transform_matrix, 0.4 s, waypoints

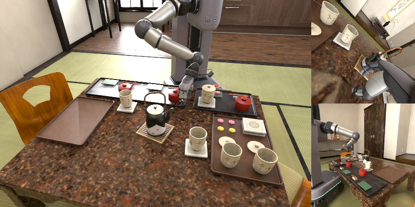R 417 -250 439, -1 0 -100, 59 -80 0, 37, tips 13 15 104, 20 65 105, 5 64 105, -8 34 56. Base. Camera 1159 -591 996, -79 20 -58, 26 97 -3
matrix: 0.805 0.593 -0.005 0.417 0.593 -0.805 0.002 -0.250 -0.003 -0.005 -1.000 0.439; gripper: 0.037; thumb: 0.013 0.015 0.104; index: 0.020 0.065 0.105; middle: 0.005 0.064 0.105; ring: -0.008 0.034 0.056
base: 0.000 0.000 0.000

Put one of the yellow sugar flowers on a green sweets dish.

matrix: 0.409 0.913 -0.004 0.511 0.913 -0.409 -0.001 -0.170 -0.003 -0.003 -1.000 0.411; thumb: 0.013 0.014 0.104; index: 0.019 0.065 0.105; ring: -0.008 0.033 0.056
